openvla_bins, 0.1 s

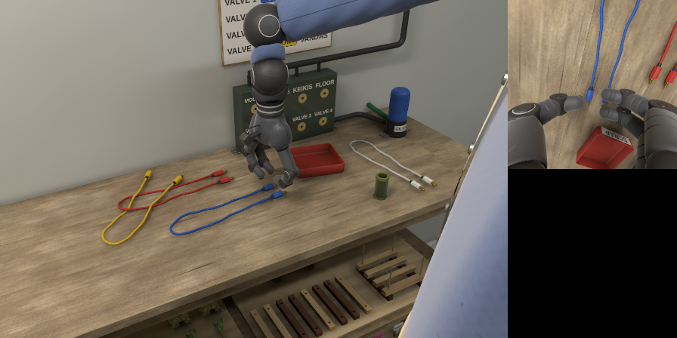R 43 22 1102, 4 82 57, -63 -42 65, 25, tips 0 -25 159, 15 23 160, -15 23 160. Camera 650, -3 -86 -52

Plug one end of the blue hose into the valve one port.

128 133 131 128 128 128 42 128 128 128 128 128 128 128 128 128
